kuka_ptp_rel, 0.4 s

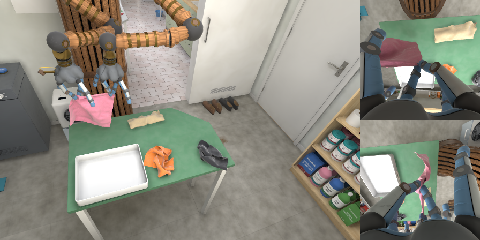R joints -91 51 106 133 -51 -105 -172, 441 -145 1163, 0 0 -100, -64 77 0, 0, tips 0 -8 181, 123 0 175, 0 12 181, -115 0 177. L joints 39 67 -110 127 59 -84 45, 444 30 1151, 0 -9 -100, -67 74 -7, 0, tips 0 8 181, 115 0 177, 1 -6 182, -115 0 177. Torso joints 675. Base. Camera 1378 15 1860, -64 30 -70, 34 94 9

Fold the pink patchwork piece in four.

R: PTP_REL {A1 0.04, A2 -0.32, A3 0.55, A4 0.15, A5 0.49, A6 0.03, A7 -0.37}
L: PTP_REL {A1 -3.70, A2 0.81, A3 1.12, A4 -0.50, A5 1.38, A6 -3.89, A7 2.91}
